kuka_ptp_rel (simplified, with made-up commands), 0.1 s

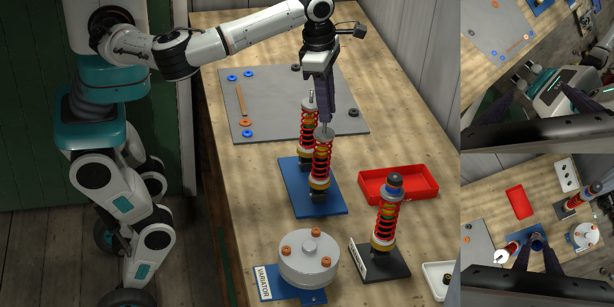R joints 130 62 -116 70 -83 97 -144, 504 -525 275, 15 -9 -98, -53 -85 0, 29. L joints 144 35 -96 88 -20 104 -145, 276 92 466, -28 -31 -91, -51 -76 42, 128. Torso joints 344. Base. Camera 76 -1685 1124, 14 77 -62, 98 -18 -1

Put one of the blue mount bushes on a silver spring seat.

R: PTP_REL {A1 -0.55, A2 0.51, A3 -0.04, A4 0.74, A5 -0.22, A6 -0.70, A7 0.31}
R: GRIP(0.0)
